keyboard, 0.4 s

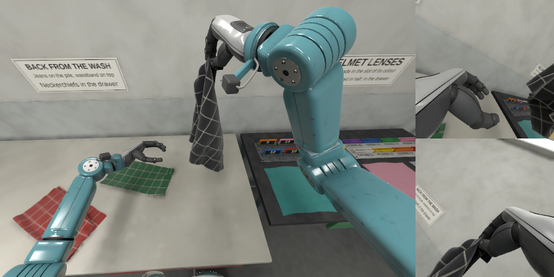R 7 94 384, -35 67 66, -32 -75 58, 0, tips 14 45 122, 17 57 125, 4 53 123. L -188 434 390, 96 27 1, 1 0 -100, 44, tips 15 -17 124, 21 -76 125, 4 -76 125. Base. Head 0 42. Camera 1501, 0 67 74, 100 0 0

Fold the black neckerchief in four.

R> a6 r5 s11 q13 L> d5 f8 s1 l4
